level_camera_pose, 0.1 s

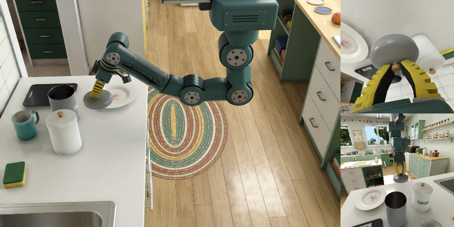R -295 822 1176, -47 88 3, -6 0 -100, 16. Base. Camera 1002, -1 62 79, 100 1 0
R426706544453588503494500400016 B500500500

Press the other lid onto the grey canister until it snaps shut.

R414702550453588503494500400001
